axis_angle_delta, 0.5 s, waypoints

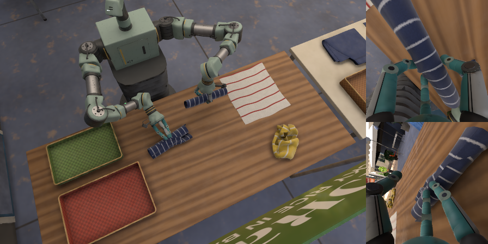R 550 -12 65, 89 18 -42, -41 -9 -91, 47, tips 0 -64 147, 11 8 155, -15 7 155. L 444 274 137, 3 0 -100, 100 0 3, 45, tips 0 39 148, 19 -18 145, -19 -18 144. Base. Camera 927 -88 1203, -34 16 -93, 41 91 1

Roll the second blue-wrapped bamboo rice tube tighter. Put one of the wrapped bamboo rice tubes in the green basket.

right position: 2.3 0.5 -0.3; rotation: 0.07 -0.06 1.00 0.3; gripper: 4.9; thumb: 0.0 0.0 0.0; index: 0.1 0.4 0.1; middle: 0.0 0.1 0.0
left position: 0.0 -0.1 0.1; rotation: 0.72 -0.70 -0.06 0.1; gripper: 3.1; thumb: 0.0 -2.0 -0.5; index: -0.8 1.1 -0.5; middle: 0.8 1.2 -0.5
base: 0.0 0.0 0.0
